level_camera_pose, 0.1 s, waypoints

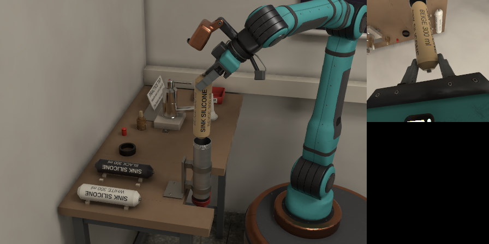R 52 518 1165, -67 72 15, -22 0 -98, 45. Camera 891, 0 48 88, 100 0 0
R513629541433572515478500402045

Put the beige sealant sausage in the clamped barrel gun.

R513638541432572515478500402042
